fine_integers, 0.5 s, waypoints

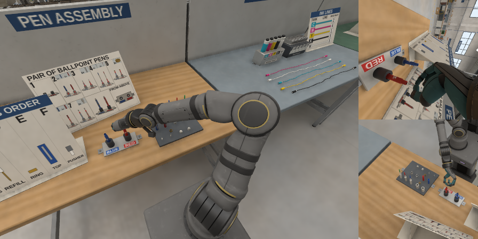R 498 162 120, 77 0 -64, 0 100 0, 0, tips 14 31 91, 16 44 92, 5 37 60. Base. Camera 10 124 615, 60 -29 -74, -44 -90 0
49837,16238,11984,47,22700,20,0,1440,3087,9072,1576,4384,9223,544,3671,6034,0,0,0

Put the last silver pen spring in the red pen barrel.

49884,16207,11638,46,22682,33,0,1446,3200,9029,1573,4240,9096,536,3670,6023,4,1,0
